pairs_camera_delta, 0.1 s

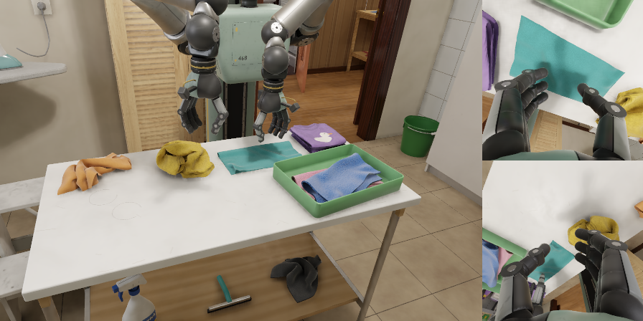R -95 -90 898, -4 86 52, -92 -23 31, 40, tips 0 -30 145, 23 28 147, 0 28 147, -23 28 147. L 88 -84 1094, -4 85 52, -74 33 -59, 47, tips 0 33 145, 23 -32 147, 0 -32 147, -23 -32 147. Base. Camera 1374, 3 -86 -51

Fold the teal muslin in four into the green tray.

R: position x=-4 y=-3 z=-11 rotation rx=-0.2 ry=+7.3 rz=+4.3 grip=+1 thumb thumb_x=+0 thumb_y=+0 thumb_z=+0 index index_x=+0 index_y=+0 index_z=+0 middle middle_x=+0 middle_y=+0 middle_z=+0 ring ring_x=+0 ring_y=+0 ring_z=+0 | L: position x=-14 y=+9 z=+5 rotation rx=-0.9 ry=+7.2 rz=+4.5 grip=+2 thumb thumb_x=+0 thumb_y=+1 thumb_z=+0 index index_x=+0 index_y=+0 index_z=+0 middle middle_x=+0 middle_y=-1 middle_z=+0 ring ring_x=+0 ring_y=-1 ring_z=+0 | base forward=+0 left=+0 turn_left=+0.0
